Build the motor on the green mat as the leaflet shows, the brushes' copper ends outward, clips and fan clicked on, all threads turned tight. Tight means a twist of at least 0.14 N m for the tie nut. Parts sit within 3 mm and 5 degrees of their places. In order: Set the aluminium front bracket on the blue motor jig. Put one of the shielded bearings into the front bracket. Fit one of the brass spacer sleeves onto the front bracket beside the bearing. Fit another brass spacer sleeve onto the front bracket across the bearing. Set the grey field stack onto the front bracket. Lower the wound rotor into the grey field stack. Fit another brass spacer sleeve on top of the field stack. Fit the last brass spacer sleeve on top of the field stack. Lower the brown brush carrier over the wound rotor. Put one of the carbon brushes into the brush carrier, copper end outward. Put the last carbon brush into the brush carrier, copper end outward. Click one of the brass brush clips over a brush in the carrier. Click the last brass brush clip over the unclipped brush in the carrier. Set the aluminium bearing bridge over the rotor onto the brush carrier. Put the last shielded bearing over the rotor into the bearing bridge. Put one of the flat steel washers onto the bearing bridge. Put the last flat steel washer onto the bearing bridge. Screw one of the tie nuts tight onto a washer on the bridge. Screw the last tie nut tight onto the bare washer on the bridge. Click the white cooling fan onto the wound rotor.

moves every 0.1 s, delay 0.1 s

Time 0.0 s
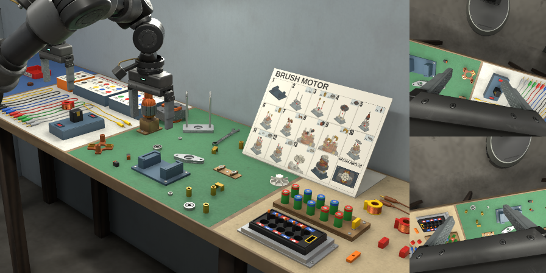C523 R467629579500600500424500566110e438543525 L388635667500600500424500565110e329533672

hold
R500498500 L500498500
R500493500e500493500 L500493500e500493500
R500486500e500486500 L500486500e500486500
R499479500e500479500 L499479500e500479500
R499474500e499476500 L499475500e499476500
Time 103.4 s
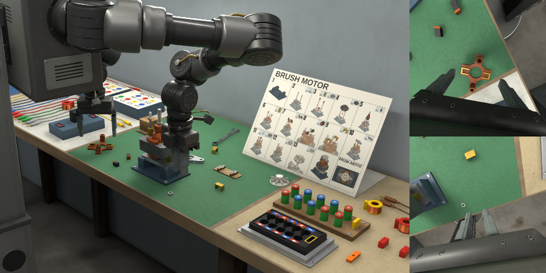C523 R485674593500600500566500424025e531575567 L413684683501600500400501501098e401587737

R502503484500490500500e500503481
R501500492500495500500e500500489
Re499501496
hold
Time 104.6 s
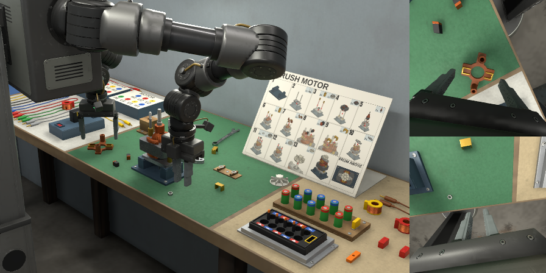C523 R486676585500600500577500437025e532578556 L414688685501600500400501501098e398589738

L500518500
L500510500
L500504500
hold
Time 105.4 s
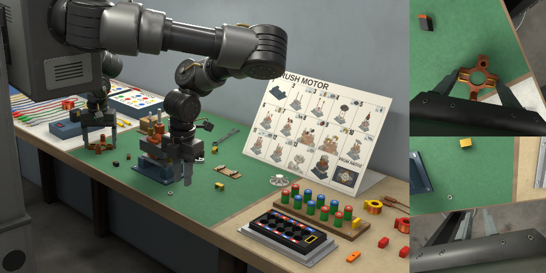C523 R486675585500600500577500437025e532578556 L414696685501600500400501501083e396595737

hold
L499500500500500500497
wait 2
L500500500
hold
L500496500
L500491500
L502480499500499500500
L503469498500498500500
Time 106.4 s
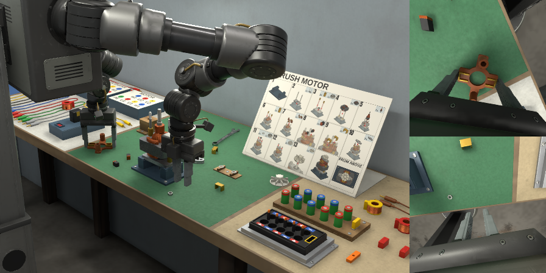C523 R486676585500600500577500437025e532578556 L414694685501600500400501501083e397594737

L507458495500497500500
L510454491500496500500e528462496
R500500500 L516453486500493501500e536460489
L521455483500491501500e539459484
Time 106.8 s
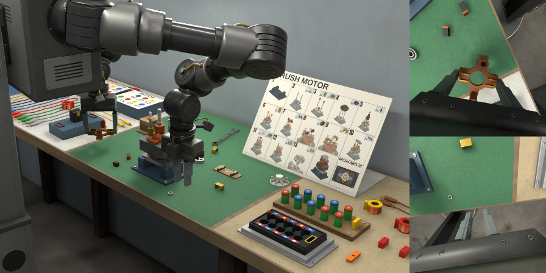C523 R486675585500600500577500437025e532578556 L416679683502600500400502498083e403583737

L527458478500489501500
L530462475501487500500
L533465472500485500500
L535467471500484500500
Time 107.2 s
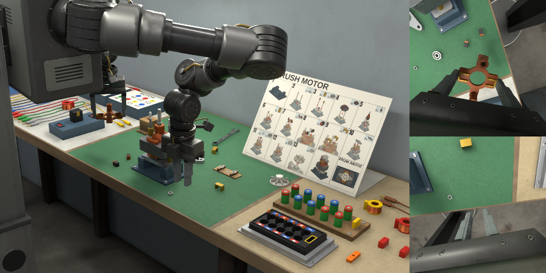C523 R486676585500600500577500437025e532578556 L426663675501600500401501483083e419567729

L536468470500484500500
L538468469500484500500
L538468469500484500500
L538468468500483500500e522464465
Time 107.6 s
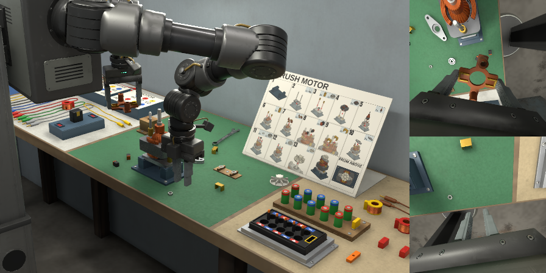C523 R486676585500600500577500437025e532578556 L440650664501600501407501462083e431555717

L537470468500483500500e520460461
L538474468500483500500e518468461
L536487470500485500500
L533501473500486499500
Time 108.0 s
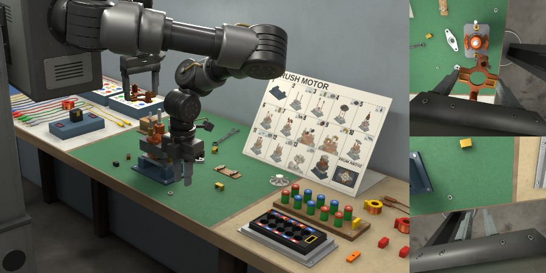C523 R486676585500600500577500437025e532578556 L453639653500600501417501444083e439541702

L526517479499489499500
L518525485499492499500
L510523492500495500500
L505515496
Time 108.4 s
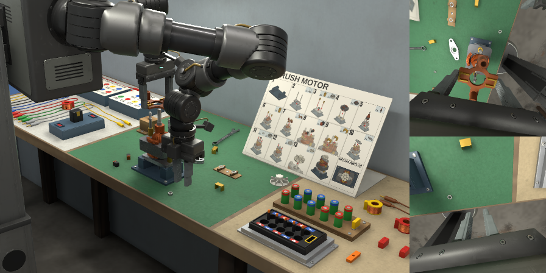C523 R486676585500600500577500437025e532578556 L465641643500600501428501430083e445546693

L501507499
hold
hold
hold
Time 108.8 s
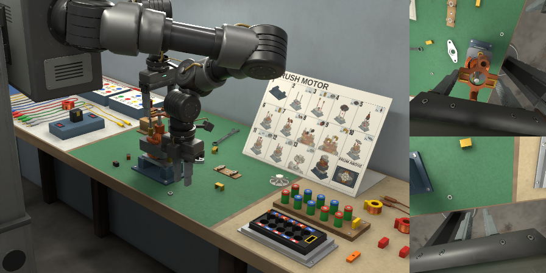C523 R486676585500600500577500437025e532578556 L467646641500600501431501428083e447550691

hold
hold
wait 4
L500501501
L500502501
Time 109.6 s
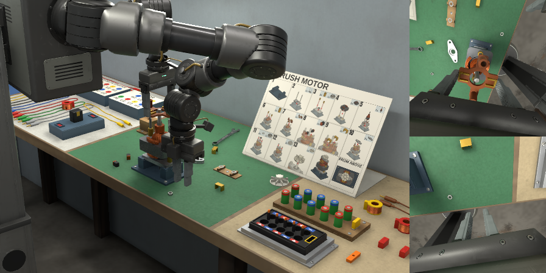C523 R486676585500600500577500437025e532578556 L467646641500600501431501428083e447550691

L500504501500499500500
L500504501
L500505501
L500504501
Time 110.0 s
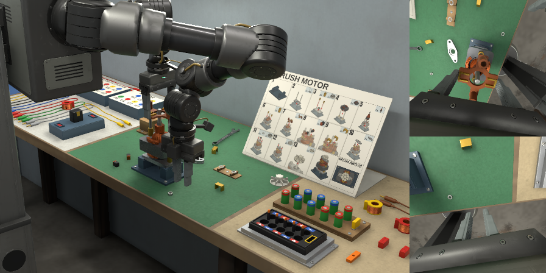C523 R486676585500600500577500437025e532578556 L467648642500600501431501428083e447551691

L500504500
L500504500
hold
L500502500
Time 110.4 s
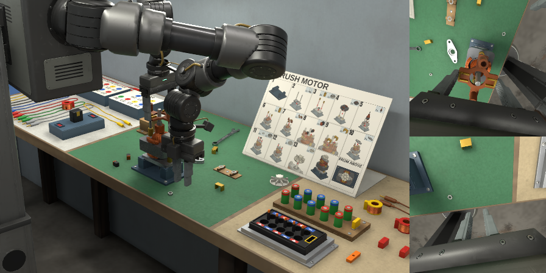C523 R486676585500600500577500437025e532578556 L467650642500600501431501428083e447552691

hold
hold
hold
L499506500
L499513500
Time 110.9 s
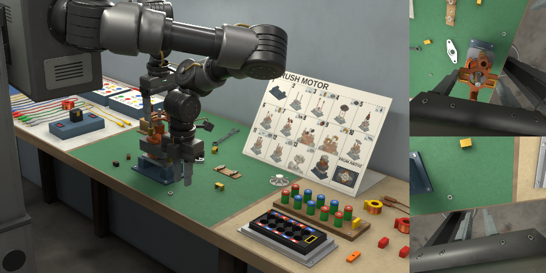C523 R486676585500600500577500437025e532578556 L467650642500600501431501428083e447553691

L499522500
L500527500
L500524500
L500516500
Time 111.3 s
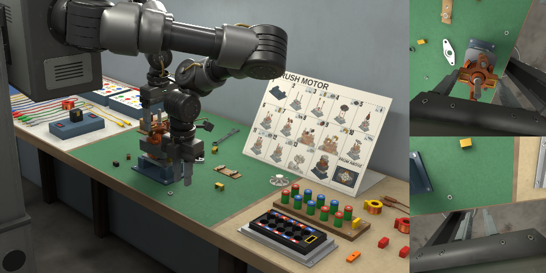C523 R486676585500600500577500437025e532578556 L467659642500600501431501428083e448559690

L500506500
L499502500500500499510
hold
hold
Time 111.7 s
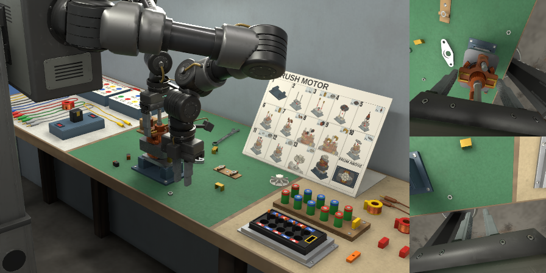C523 R486676585500600500577500437025e532578556 L467662642501600501431501428093e448562690

hold
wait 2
L500496500
L500490500
L500479500
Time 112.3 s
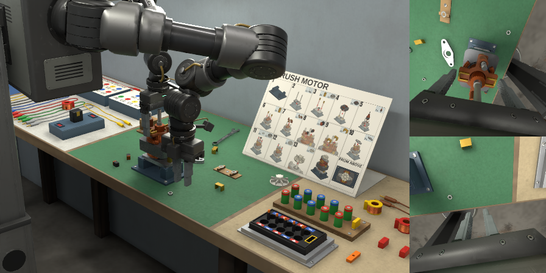C523 R486676585500600500577500437025e532578556 L467661642501600501431501428093e448562690

L500469500
L498463502500502500500
L495464504500504501460e494468506
L489478509500507501460
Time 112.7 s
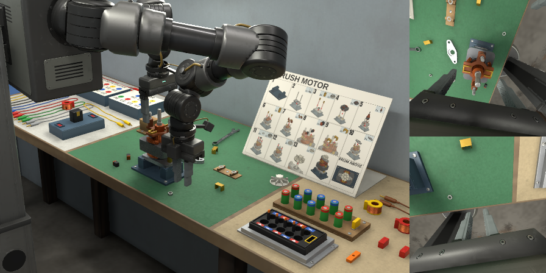C523 R486676585500600500577500437025e532578556 L467649642501600501430501429093e447554691

L483496513500511500460
L476516519500516500460
L471530523500520500460
L468537526500523501463
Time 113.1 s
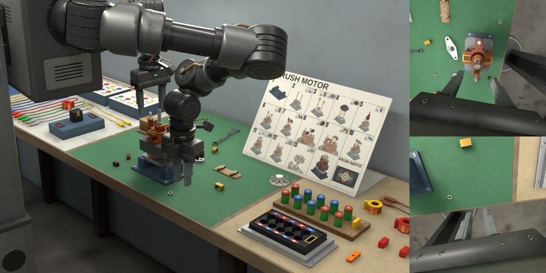C523 R486676585500600500577500437025e532578556 L460649648501600501419501441055e444549697

L466540527500523500500
L468542525500522500500
L470546523500520500500
L475547519500517500500
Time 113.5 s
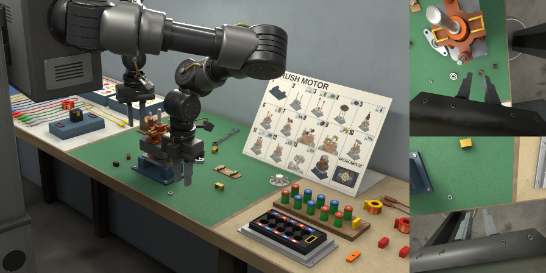C523 R486675585500600500577500437025e532578556 L447665658501600501405501469026e439561707

L480547515500513500500
L487541510500509500500
L493533505500505500500
L498520502e492522504
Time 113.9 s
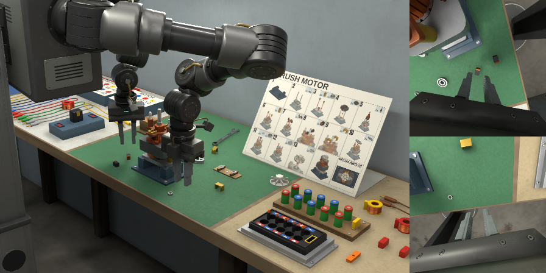C523 R486675585500600500577500437025e532578556 L440683663501600500401501485026e434577712

L499511500500501500500e493516504
L500504500e494511504
Le498504501
hold
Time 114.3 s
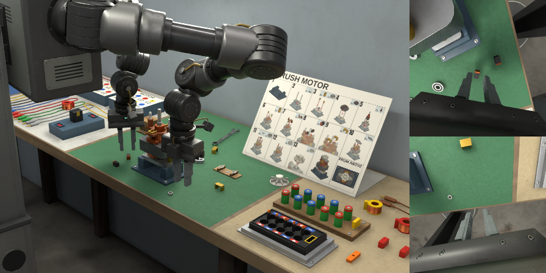C523 R486676585500600500577500437025e532578556 L439687664501600500401501487026e431584714

hold
hold
L501507502500499500500
L501513504500498500500
L500517504
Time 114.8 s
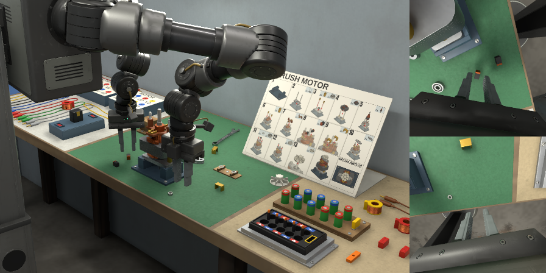C523 R486676585500600500577500437025e532578556 L440688664501600500401501486026e431584714

L500516502
L500511500
hold
hold
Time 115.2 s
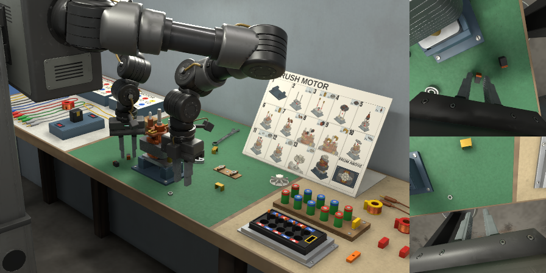C523 R486676585500600500577500437025e532578556 L440694665501600500401501485026e429589714

L500499500500500500484
hold
L500500500
hold
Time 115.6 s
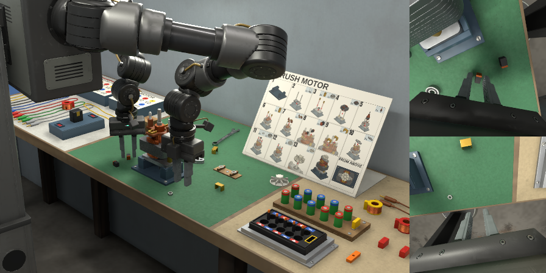C523 R486676585500600500577500437025e532578556 L440694665501600501401501485024e429589714

hold
hold
L499500500500500500497
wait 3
L500497500
L500491500
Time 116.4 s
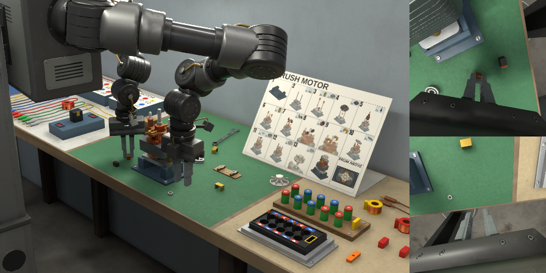C523 R486676585500600500577500437025e532578556 L440694665501600501401501485011e429589714

L501480500
L501469499500501500500
L502457497500502500500
L503450496500504500500
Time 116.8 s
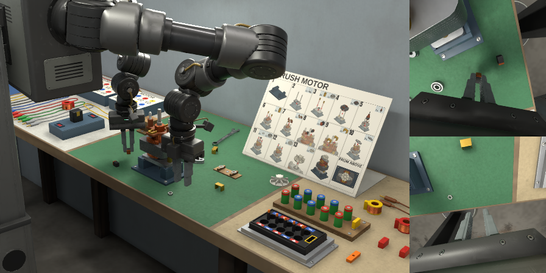C523 R486676585500600500577500437025e532578556 L440687665501600500401501485011e430584715

L506446493500507500500e511453495
L507446490500509500500e512449492
L510447486500512501500
L513449484500515501500
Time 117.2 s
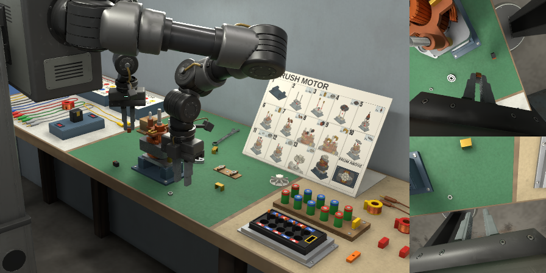C523 R486676585500600500577500437025e532578556 L442667662501600500400501494011e434566713

L516452480500519500500
L518454477500521500500
L521457473500524500500
L523461471500526500500
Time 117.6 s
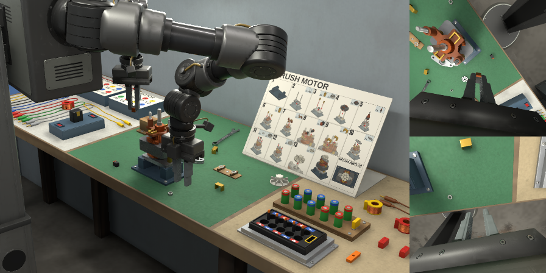C523 R486676585500600500577500437025e532578556 L448647655501600500402501517011e438548707

L523475469500528500500
L523491470500528500500
L521514473500524500500
L517530479500519500500
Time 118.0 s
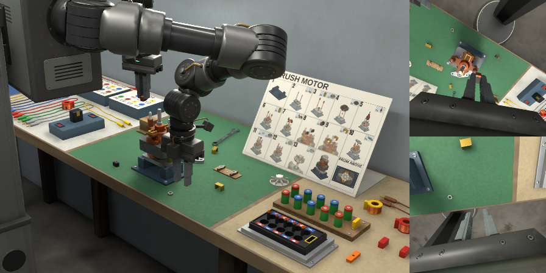C523 R486676585500600500577500437025e532578556 L457636643501600500415501552011e442540695

L511538486500513500500e514528479
L507536493500508500500e509524488
L503527497500504499500
R499500500 L500519499
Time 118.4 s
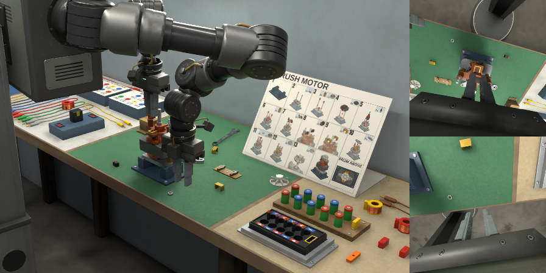C523 R486676585500600500577500437025e532578556 L462649636500600500427500568011e448549687

L499510500
L499507500
hold
L500501500
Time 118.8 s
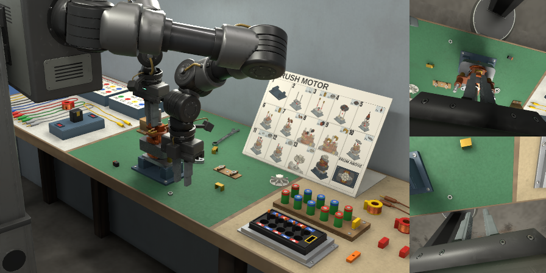C523 R486676585500600500577500437025e532578556 L462655636501600500428501569011e449553686

hold
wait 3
L500501501
L501502502
L501504502
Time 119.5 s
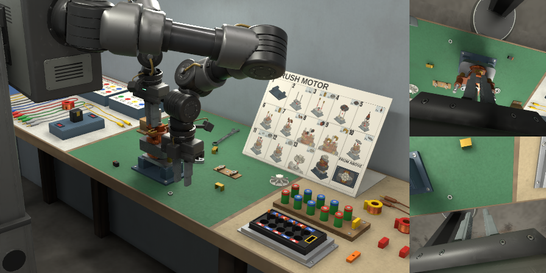C523 R486676585500600500577500437025e532578556 L462655636501600500428501569011e449553686

L501504502
L500505501
L500505501
L500505500
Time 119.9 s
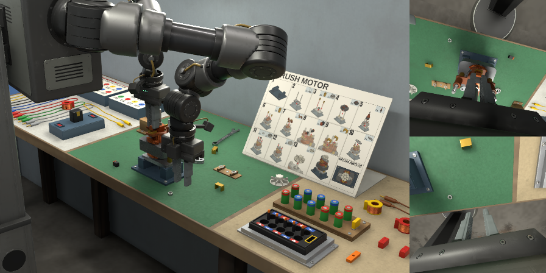C523 R486676585500600500577500437025e532578556 L463656637501600500428501569011e449555687

L500504500
L500504499
hold
L500501500
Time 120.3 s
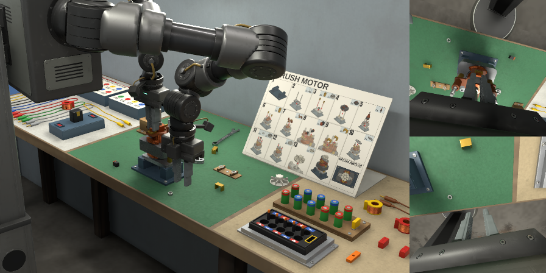C523 R486676585500600500577500437025e532578556 L463659637501600500428501569011e449556686

hold
hold
L500500500500500500510
hold
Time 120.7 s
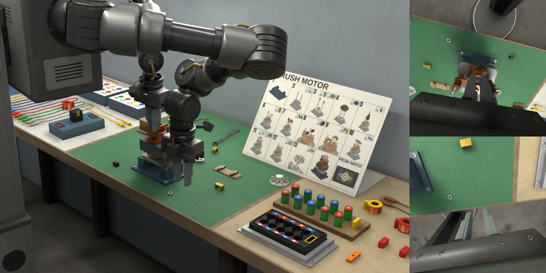C523 R486676585500600500577500437025e532578556 L463659637501600500428501569011e449556686

hold
hold
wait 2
L499496500
L499490500
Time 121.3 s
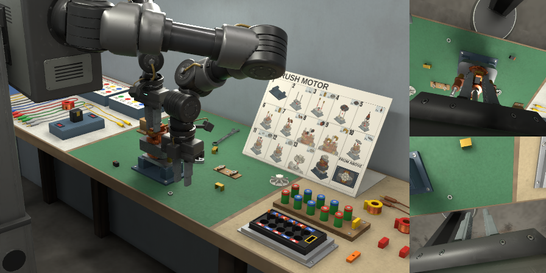C523 R486676585500600500577500437025e532578556 L463659637501600500428501569021e449556686

L500478501500499500500
L500468502
L499457506500498500500
L499453511500496500524
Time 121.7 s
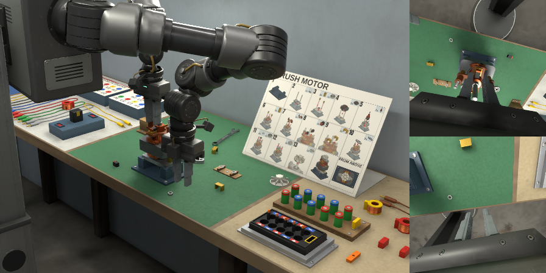C523 R486676585500600500577500437025e532578556 L463651637501600500427501569021e448550687

R498499502500499500500 L498456519500492500500
R496498504500497500500 L497466528500489501500
R492495510500494500500 L497479539500485501500
R487493516500491499500 L497492548500482500500
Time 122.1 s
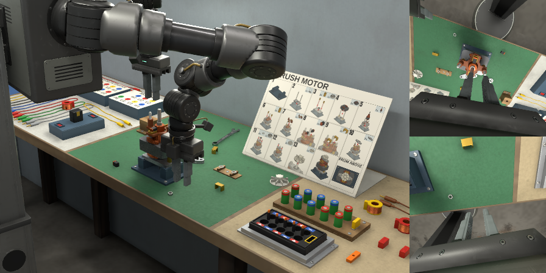C523 R485675586500600501578500438025e532578557 L462635644501600500421501561021e442538695

R480491525499486499500 L495506554500480500500
R473489532499481500500 L495514557499479500500
R468488538500477500500 L495520558500478500500
R465488541500476500500e476491572 L495523556500478500500
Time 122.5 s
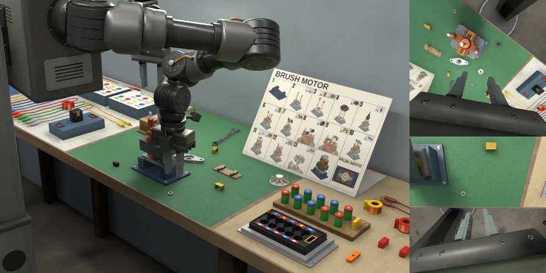C523 R478672594501600500588499453025e530577575 L461635663501600500408501539045e433538711

R463488542500474500500 L495525554500478500500
R463488543500474500500 L495526553500479500500e474518530
R463489543500473500500 L495527554500479500500
R463490544500474500500e465488551 L496526553501479500500
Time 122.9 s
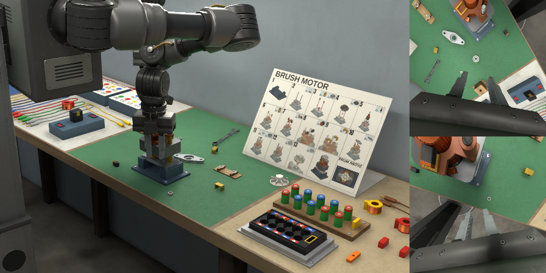C523 R464667611501600500599499486025e518574602 L459645685501600500400501510045e422546725

R463491543500474500500e460478550 L496526553501479500500
R463493543500474500500e460481544 L496524551500480500500
R463497543500473500500e461490537 L496522548500482500500
R463504543500474501500e465506528 L496518543500483499500
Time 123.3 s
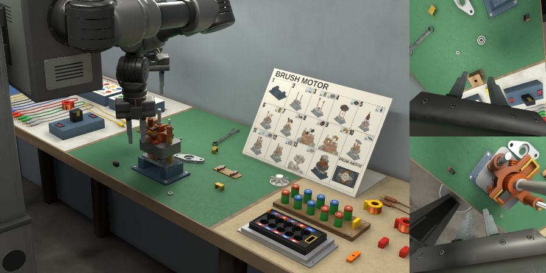C523 R450664628501600500598499522025e502567622 L457655706500600500402500481045e413554734

R466515540500476501500e467517523 L497512534501486499500
R469526535501478501500 L499507526501490500500
R476537527501482500500 L500503515500494500500
R483542520501487500500e478538506 L500500508500497500500
